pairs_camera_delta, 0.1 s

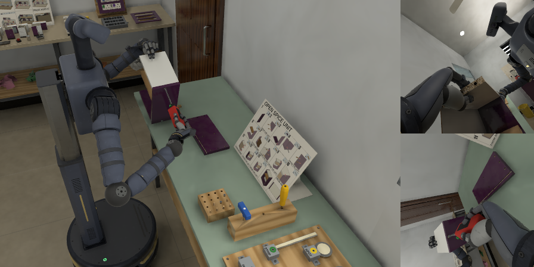R -97 -80 1694, -30 -82 48, 58 24 78, 25, tips 10 25 124, 21 56 123, 3 75 125, -13 74 121, -29 62 108. L -254 -392 1886, 32 84 -44, -13 50 85, 9, tips 14 -33 124, 23 -57 125, 5 -56 125, -10 -43 56, -22 -42 51. Base. Camera 2086, 1 -78 -63

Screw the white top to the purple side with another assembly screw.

R: position x=-6 y=-8 z=+3 rotation rx=+0.2 ry=-1.5 rz=+0.4 grip=-15 thumb thumb_x=+11 thumb_y=+50 thumb_z=-27 index index_x=-1 index_y=-18 index_z=-9 middle middle_x=+2 middle_y=-24 middle_z=-7 ring ring_x=+1 ring_y=-6 ring_z=+0 little little_x=+2 little_y=-1 little_z=+0 | L: position x=+2 y=+7 z=-3 rotation rx=+0.2 ry=+0.2 rz=+0.2 grip=-9 thumb thumb_x=+8 thumb_y=-48 thumb_z=-30 index index_x=-4 index_y=+25 index_z=-13 middle middle_x=-1 middle_y=+23 middle_z=-14 ring ring_x=+0 ring_y=+0 ring_z=+0 little little_x=+0 little_y=+0 little_z=+0 | base forward=+0 left=+0 turn_left=+0.0
